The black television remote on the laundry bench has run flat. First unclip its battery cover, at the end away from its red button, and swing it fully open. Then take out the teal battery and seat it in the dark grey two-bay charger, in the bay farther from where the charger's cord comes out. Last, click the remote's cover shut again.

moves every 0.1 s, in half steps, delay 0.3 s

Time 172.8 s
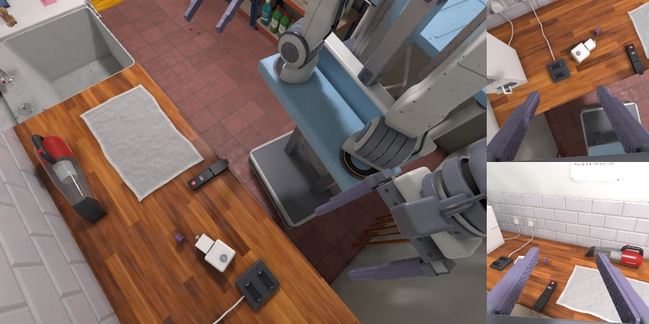C567 R477594376453524415414511550080e553539390 L534585256465592483462502592080e596539327

hold
R500504500 L500504500
R500516500e500516500 L500516500e500516500
R500532500e500534500 L500532500e500534500
R500550500e499550501 L500550500e500550500
R500564500e496556504 L500564500e501556501
R500568500e494556506 L500568500e501558501
R500564500e497556503 L500564500e501558501
R500560500e499556501 L500560500e501558501
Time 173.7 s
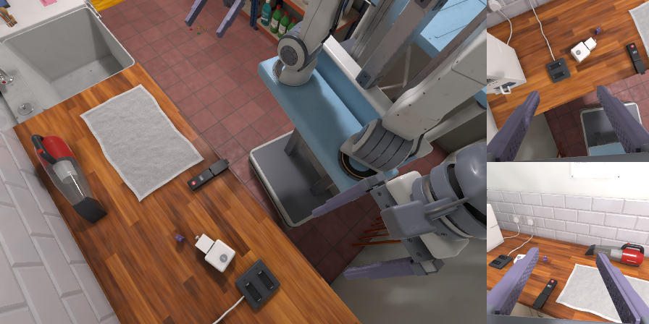C567 R477599376453524415414511550080e553545390 L534590256465592483462502592080e596545327

R500558500e500556500 L500558500e500558500
R500556500e500558500 L500556500e500558500
R500556500e500558500 L500556500e500558500
R500554500e501558499 L500554500e500558500
R500546500e507558493 L500546500e499558499
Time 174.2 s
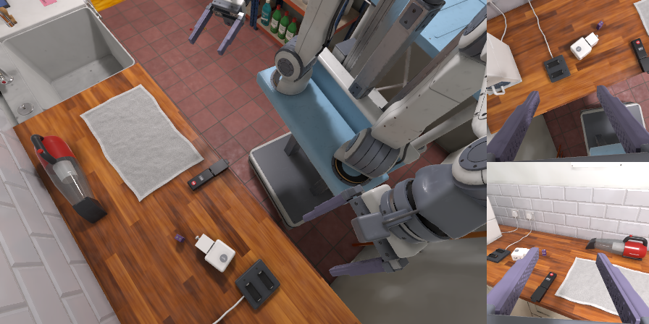C567 R477611376453524415414511551080e552554390 L534602256465592483462502592080e596554327

R500530500e507546493 L500530500e499544499
hold
hold
hold
hold
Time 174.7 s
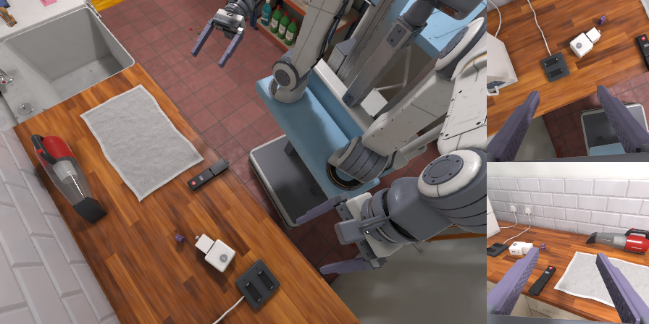C567 R477621376453524415414511551080e553565390 L534612256465592483462502592080e596565327

R500506494501498496460 L483506486496510499460
R497512486501496493460 L464512473490520499460
R496520476501494487460 L442522471482540496460
R494526469501492482460 L426530478473556496478
R491534463503490477466 L422536493466568495500
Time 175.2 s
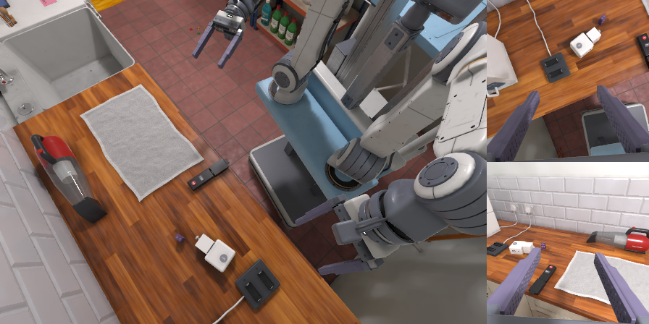C567 R477622376453524415414511550059e553566390 L533612255465592483464503593065e596566327

R490538456504488473500 L422540510463574495500
R490542451505488472500 L425542524462574493500
R488544446507488470500 L430542537460574492500
R488546446507488470500 L432542546459574490500
R488546446507488470500 L435540554458574492500
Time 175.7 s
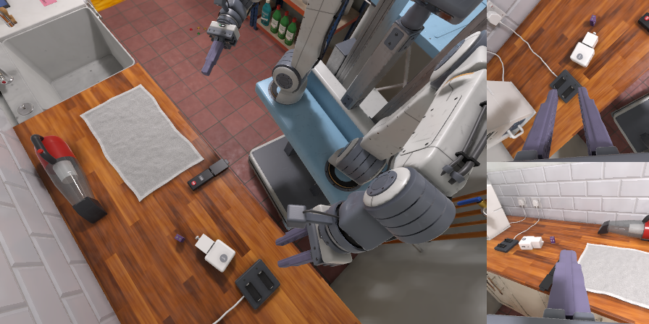C567 R475627369463531413414523545000e551566393 L519619253461590480503523597028e593566320

R490544445507490470500 L440540561456574490500
R490544445508490469500 L444540565456574490500
R490544445508490469500 L448540572456574488500
R490544445510490470500 L451542578456572488500
R491544443510490470500 L455542582455572486500
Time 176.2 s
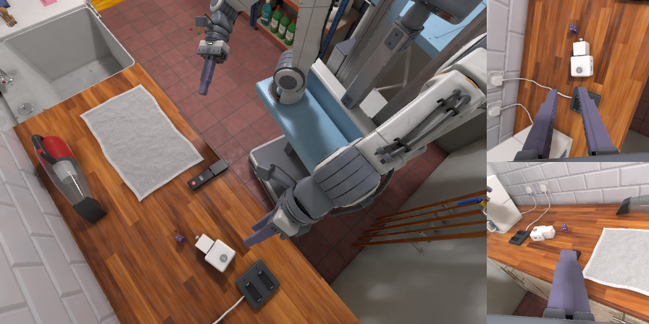C567 R473637357479543412417540539000e543565398 L505628264455586475554548569028e595566319

R493544445510492470500 L459542584455570486500
R493544445511492469500 L464540585453570485500
R493542445513492470500 L468540586452570486500
R495542445513492470500 L472540588450568485500
R495542445514492472500 L478542588450568485500
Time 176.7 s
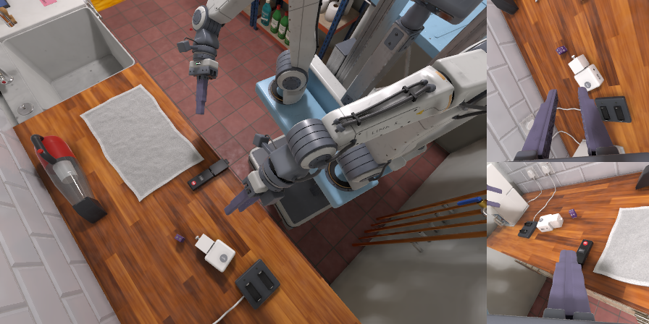C567 R471645347494551414423553537000e533566398 L497635278451583472580555524028e596566318

R495544445514492472500 L481542585450568482500
R495544445514492472500 L485542584450566482500
R497544446515494470500 L488540581448566482500
R498546448517494472500 L491540578448564482500
R501548450517494472500 L492540574446564481500
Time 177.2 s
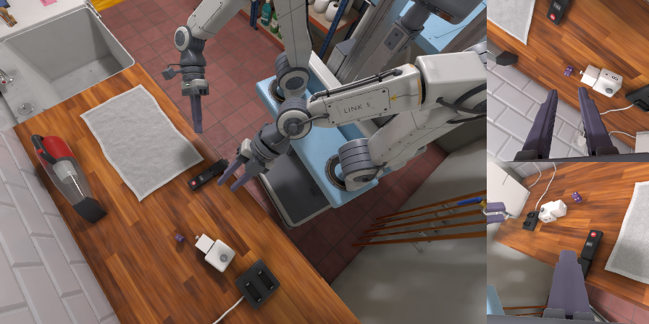C567 R470654336510558419433564538000e521569395 L492644295446578468583544466028e594566316

R503550452517494472500 L495542571445564479500
R507552456517494472500 L496540566445562479500
R510554459518494473500 L498540562445562479500
R514558466521494473500 L499540558443560478500
R517562472521494473500 L499542555443560478500
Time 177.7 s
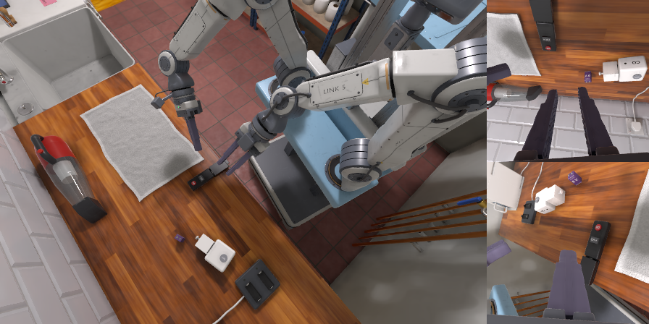C567 R470663326526563427445572543000e509574388 L490652310442573465562512423028e588565316

R520560477520494474500 L497540554442558476500
R520558483518494479500 L497540551442558476500
R518550487511496486500 L500542548440556475500
R515542490507498493500 L500544545440556475500
R513532493 L502546541438554475500
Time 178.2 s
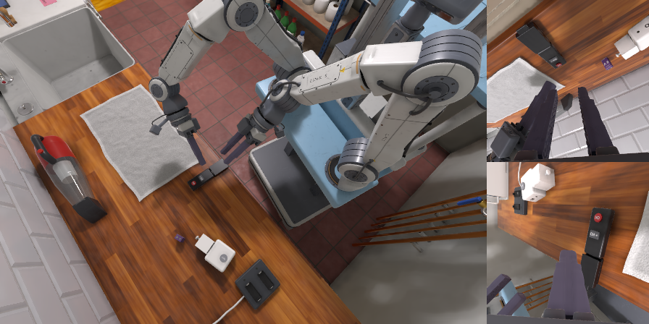C567 R473676320542567438458574552000e497583378 L489661322437568461521467408028e576567322

R508524494501500499500 L504548538438554475500
L509552534438554475500
L513554530439552473500
L519560524439548473500
L524564518445544476500
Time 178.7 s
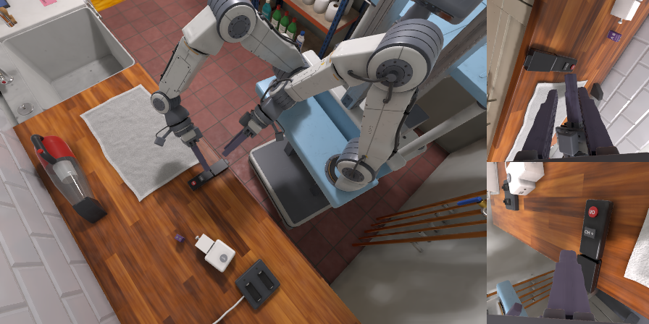C567 R476682318545567441460574553000e494586376 L490670330433562458480431430028e566570332

R500500500 L527564513460530483500
L527556507479518490500
L518540504
hold
L504508501
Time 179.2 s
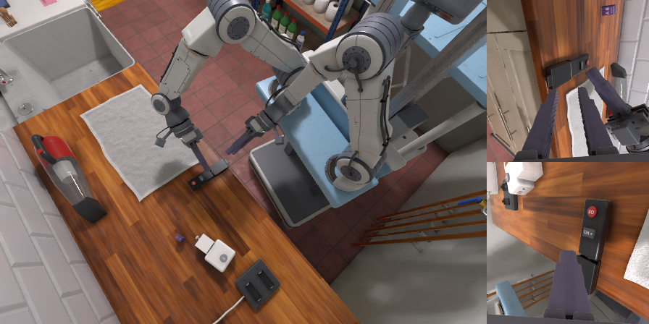C567 R476683318545567441460574553000e494587375 L494681334431557456456418463028e559576342

hold
hold
hold
R497516500 L489508503
R496532499500502500500 L477518503
R496542499 L467528496
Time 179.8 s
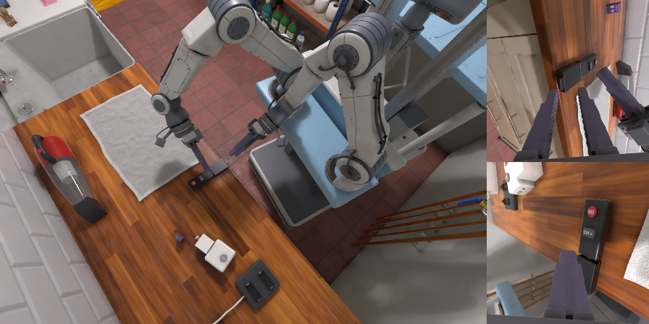C567 R476683318545567441460574553000e494587375 L496685334430557457454418466028e557578346

R497540500 L467530485
R499530501 L474526478
R501520501 L480520475
R501512501 L486514477
L487510479
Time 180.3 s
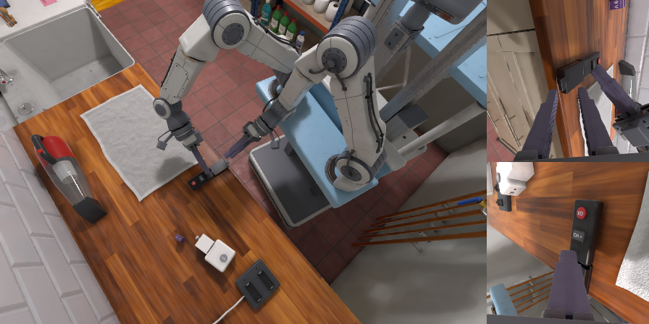C567 R475689318544567440460574554000e491589374 L491689333430557457454418465028e552581347

R500504500 L493506484
hold
hold
hold
hold
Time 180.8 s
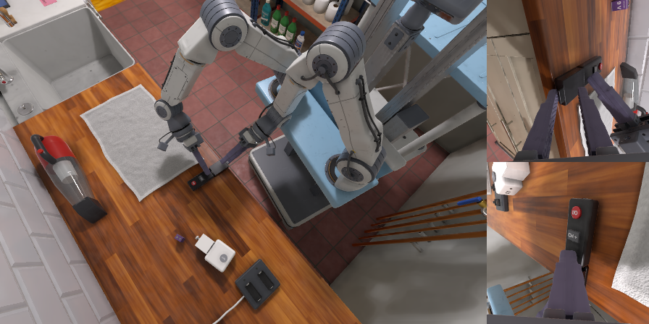C567 R475690318544567440460574554000e490591374 L488691329430557457454418465028e547583346

R501510501 L499494501
R501516501 L499488501
R501522501 L497480500
R503524503 L496472499
R503526503 L496472499
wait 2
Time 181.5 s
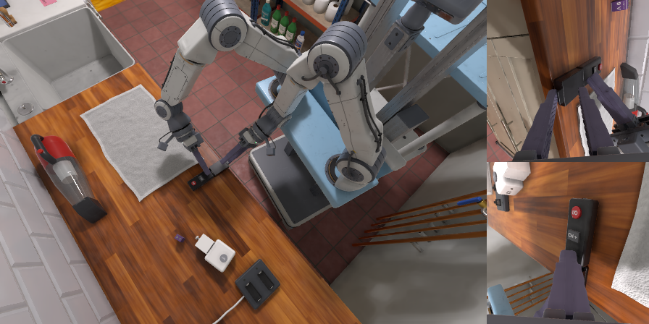C567 R475690318545566439461575553000e489591374 L488690329431558457453419465030e548582345

hold
hold
R501506501503500500500
R500488500500500500500
R496482499
R489478497
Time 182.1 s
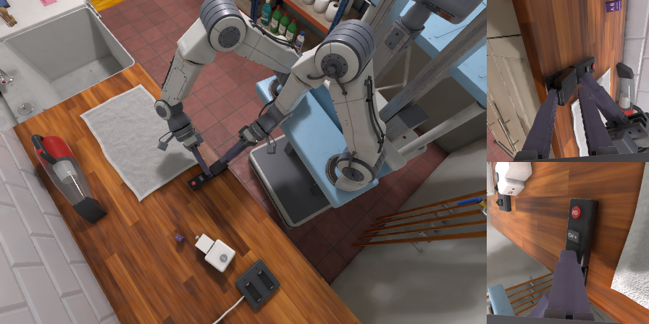C567 R475690318545565439461576552000e489591374 L488687329430557457454418465028e550581343

R484486496503498503500 L500494500504498493500
R483498497506496503500 L497488500508496486500
R489510500 L493476496515494476500
R493516499 L487466490522496469500
R499518501 L482460485528498463500
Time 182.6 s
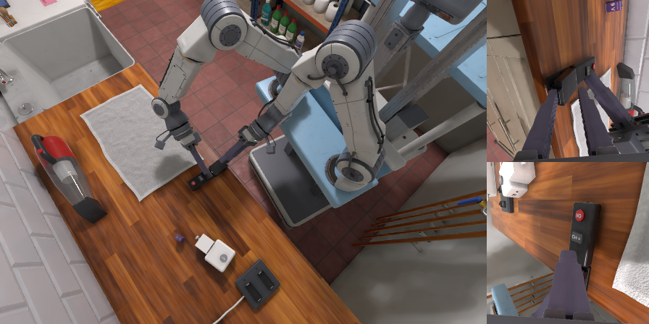C567 R474688318545565439460576552000e490591375 L488687329432559457453419464028e550580343

R500514500 L473458482529498462500
R500510500 L467462479529500462500
R500508500 L462466476529500462500
L459474473529500462500
L455480472528500460500
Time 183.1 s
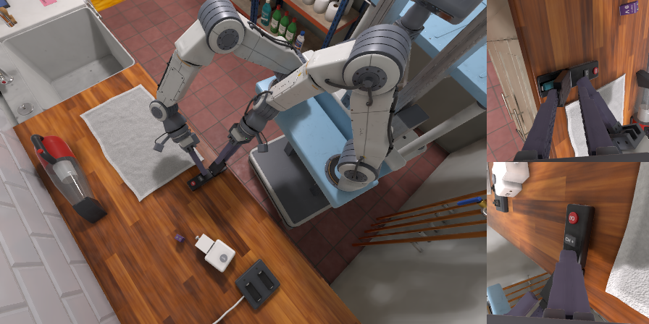C567 R473690318545567441459575553000e488592374 L484679325451581467437441450028e559572328

L457490475527500462500
L460498475525500463500
L467504479520500469500
L474508483514500474500
L483508492508500483500
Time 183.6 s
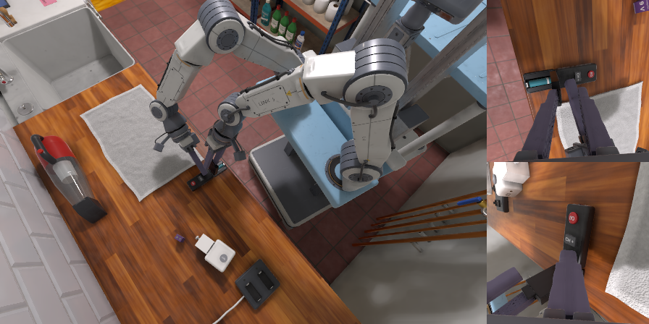C567 R473690318546566441459575552000e488593374 L477675320472594481426467442028e555573322

hold
hold
L500508500
hold
L500508500500500500500
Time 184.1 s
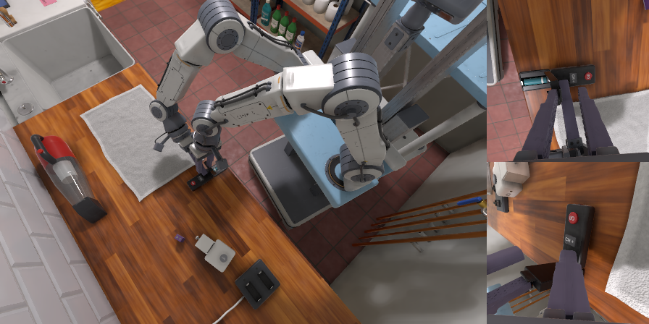C567 R473690318546566441459575552000e488593374 L473675317486598489423482439028e546577319

hold
hold
L501496501500500500490
L503482503
L501468501
L501458501499498501500
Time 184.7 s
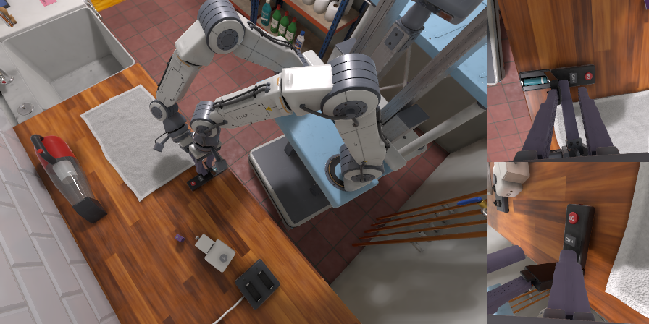C567 R473690318546566441459575552000e488593374 L473675317486599490422483439028e546577319

L513464507500492500500
L520474514501484501500
L526486520501466504500
L527496521504448507500
L527502521507432510500
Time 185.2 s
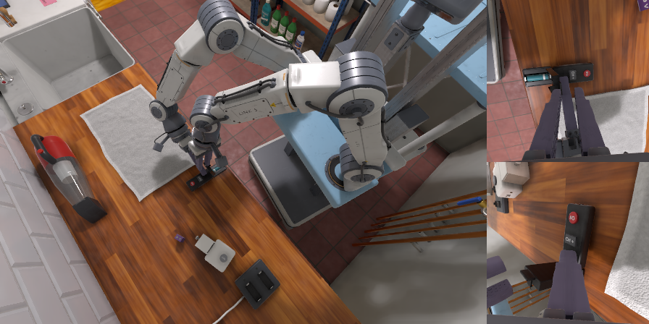C567 R472690318545566440459575552000e488593374 L473670318486598490423482438018e548576319

L527508518509426511500
L526510520510422513500
L526510520510422513500
L524512518511422514500
L524514518511422514500
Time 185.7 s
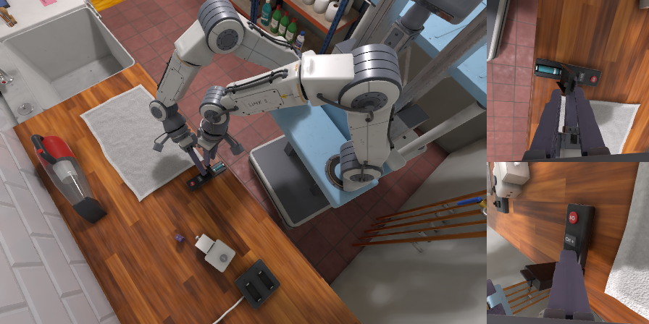C567 R472690318545566440459575552000e488593374 L479668322485598488454482413018e554573321

L523518517511422514500
L520522514511422514500
L516526513511422514500
L513530510513422515500
L507530507513424515500
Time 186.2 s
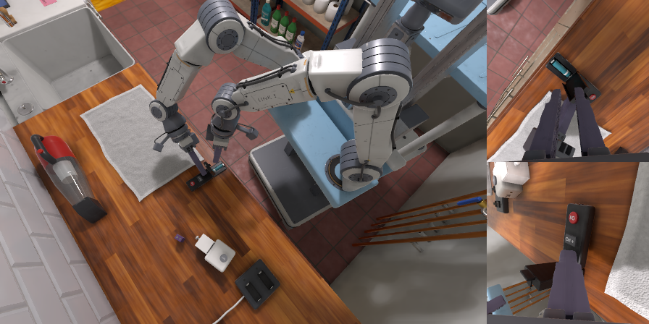C567 R472690318545566440459575552000e488593374 L483671325483598486501486401018e557572322

L504532504511430514500
L503538503509450511500
L503540503506470506500
L501532501
hold
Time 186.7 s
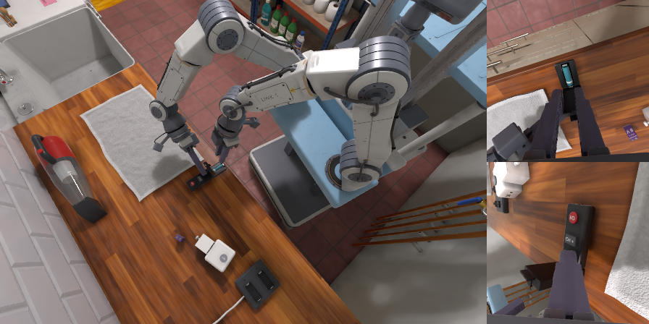C567 R472690318545566440459575552000e488593374 L485677327480597484554497416018e556573323

L500508500
hold
hold
hold
L490518490499504501500
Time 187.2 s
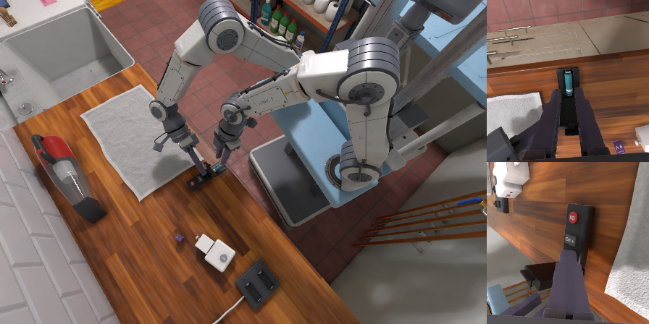C567 R472690318545566440459575552000e488593374 L486682327480597484562500421018e554574324

L480538483499506501500
L476554479500506500500
L477560480500506500500
L484554487
L491546492
L497530497
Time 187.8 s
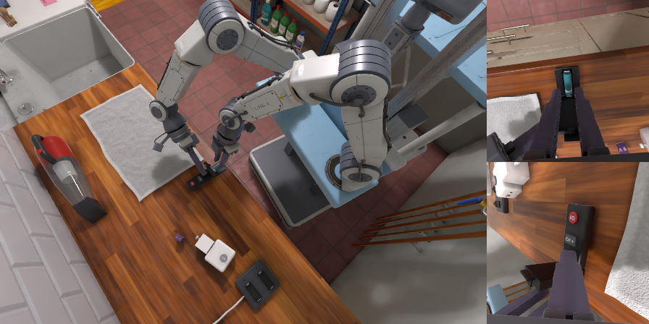C567 R472690318545566440459575552000e488593374 L483687325479597484560500420018e548577324

hold
hold
hold
R506512503 L500504500500500500482
R506516503
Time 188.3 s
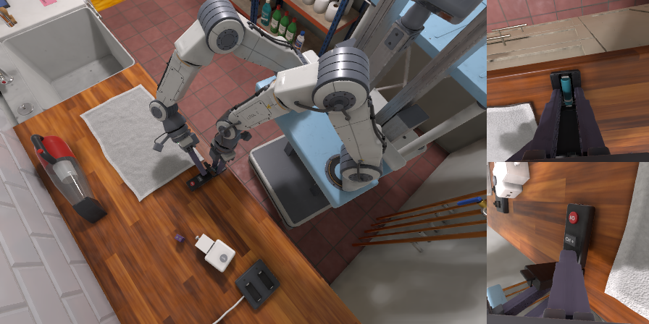C567 R472690318545566440459575552000e488593374 L482694324479597484559500419018e544579324

hold
R506516503503498500500
hold
hold
hold
hold
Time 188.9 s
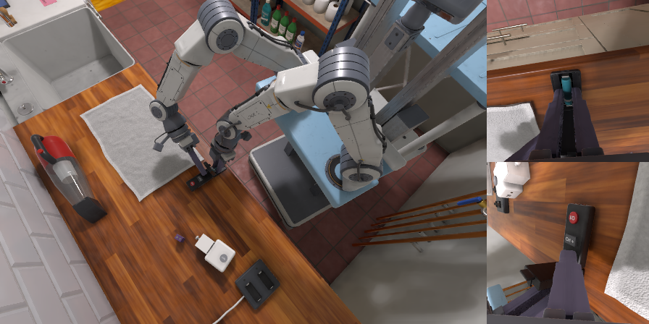C567 R472690318545566440459575552000e488593374 L482694324479596484559500419011e544579324

hold
L500502500
L500496500
L500490500
L500484500
L500474500
L500470500
L500476500
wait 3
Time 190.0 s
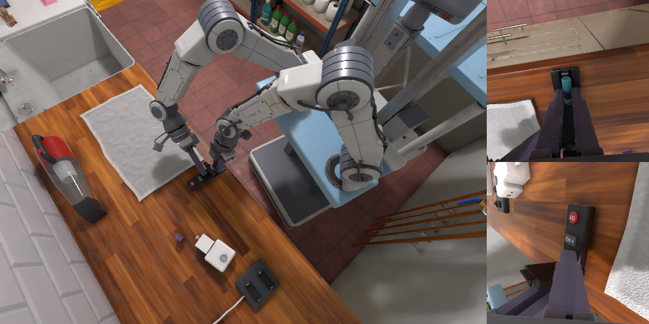C567 R472690318545566440459575552000e488593374 L482691324479597484559500419011e546578324

L500500500
hold
L501496501
L507476501
L518452501
L533420496503492500500
R506514503 L547400484504482499500
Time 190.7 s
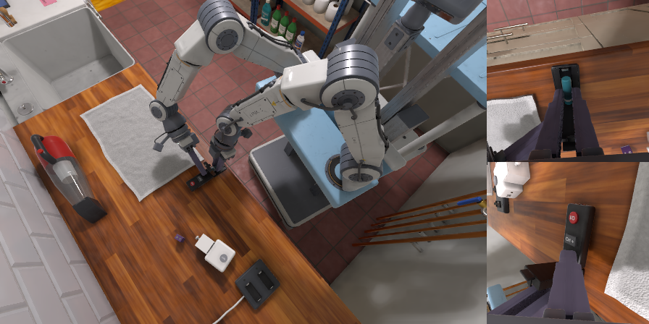C567 R472690318545566440459575552000e488593374 L482689324479596484559500419011e548577323

R504502501501500501500 L556408452506464497500
R499488499500500500500 L563430416507446496500
R491474492 L562458387508432494500
R483460483497496503500 L557478368508426494500
R483462483493484516500 L556492361506424494500
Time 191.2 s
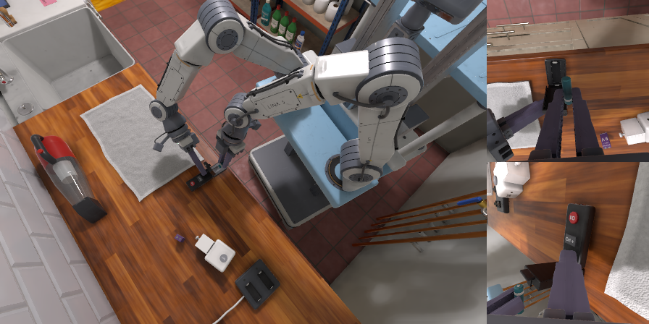C567 R472690318545566440459575552000e488593374 L489674320481597484567501426011e559571321

R489474489487472530500 L553500358504424496500
R493482493480460543500 L554500357501424496500
R494486494478452548500 L553500358499424496500
R494488494478446551500 L554500357499424496500
R496488496478444551500 L553500355496424496500
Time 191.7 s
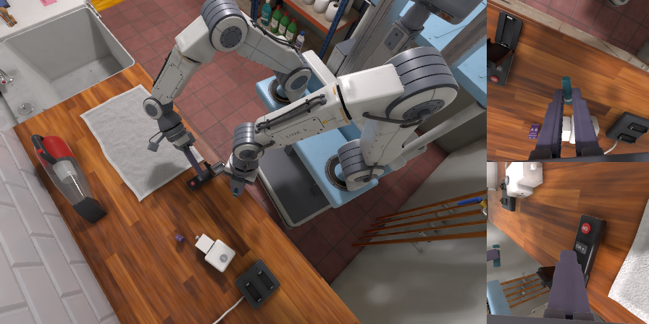C567 R470685315544568441448573545000e490591374 L500670294493598483595502468011e567568313

R497488494478444551500 L553500355496424496500
R497488494478444551500 L551500357493424496500
R497488494479442550500 L553502358490424496500
R497488494480442548500 L553508358489426497500
R497488494480440548500 L550524367489436497500
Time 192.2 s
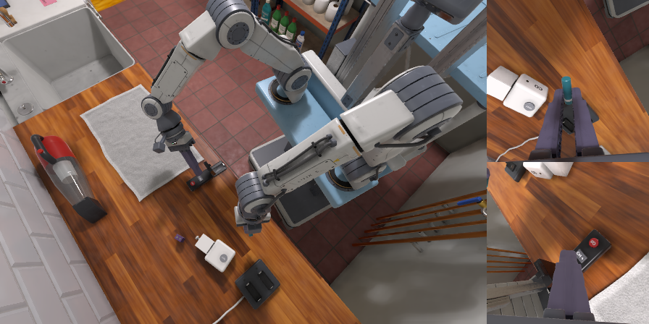C567 R469682314540574446414550505000e494587373 L512670263506598482597499525011e564570303

R497488494482440547500 L546542380490448499500
R496488496483440545500 L538552408493466499500
R497488494485444541500 L526552436
R499490496487452535500 L515536465
R499494499492464526500
